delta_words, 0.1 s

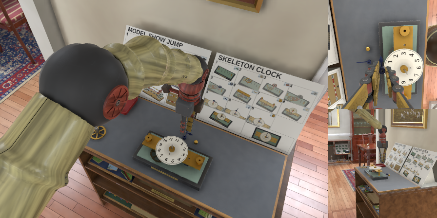R 84 740 524, 0 100 -1, -46 -1 -89, 13. Base. Camera 895, 1 77 64, 100 -1 0

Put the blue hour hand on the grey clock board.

R right 34 down 23 away 37 tipaway 1 close 5 B500500500
